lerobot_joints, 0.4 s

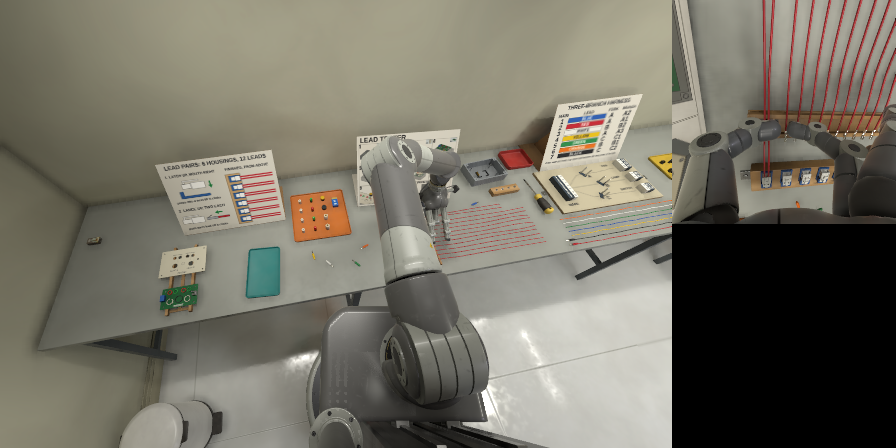R joints -10 84 -50 74 43 67 99, 628 -216 39, -13 -4 -99, -97 -22 14, 6, tips 0 -16 158, 30 124 157, 0 13 160, -30 125 157. Torso joints 913. Base. Camera 9 156 988, 53 0 -85, 1 -100 0
{"j1.pos": -10.3, "j2.pos": 83.9, "j3.pos": -49.6, "j4.pos": 74.1, "j5.pos": 42.7, "j6.pos": 66.5, "j7.pos": 99.2, "grip.pos": 4, "thumb_x.pos": 0.0, "thumb_y.pos": -15.9, "thumb_z.pos": 157.7, "index_x.pos": 30.3, "index_y.pos": 124.4, "index_z.pos": 157.0, "middle_x.pos": 0.0, "middle_y.pos": 13.4, "middle_z.pos": 159.8, "ring_x.pos": -30.3, "ring_y.pos": 124.5, "ring_z.pos": 157.0, "t1.pos": 913.1, "forward.pos": 0.0, "left.pos": 0.0, "turn_left.pos": 0.0}

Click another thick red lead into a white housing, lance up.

{"j1.pos": -6.3, "j2.pos": 87.4, "j3.pos": -49.2, "j4.pos": 68.8, "j5.pos": 41.6, "j6.pos": 67.2, "j7.pos": 98.7, "grip.pos": 4, "thumb_x.pos": 0.0, "thumb_y.pos": -15.8, "thumb_z.pos": 157.7, "index_x.pos": 30.3, "index_y.pos": 124.4, "index_z.pos": 157.2, "middle_x.pos": 0.0, "middle_y.pos": 14.1, "middle_z.pos": 160.2, "ring_x.pos": -30.3, "ring_y.pos": 124.7, "ring_z.pos": 156.7, "t1.pos": 913.2, "forward.pos": 0.0, "left.pos": 0.0, "turn_left.pos": 0.0}
